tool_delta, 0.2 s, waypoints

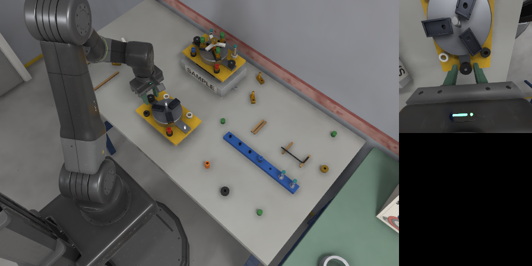R -193 992 714, 0 100 0, -71 0 -71, 38. Base. Camera 1068, -1 87 49, 100 1 0

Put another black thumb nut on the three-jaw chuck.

R501500481501501499500 B500500500
